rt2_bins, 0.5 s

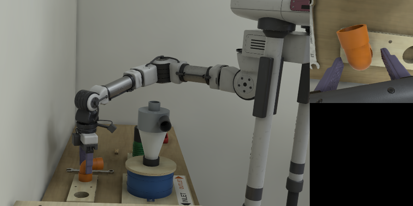R 619 388 68, 0 0 -100, -90 44 0, 70. Base. Camera -445 1317 613, 63 -75 -22, -76 -65 6

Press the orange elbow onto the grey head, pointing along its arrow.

0 128 128 122 128 128 128 254 128 128 128
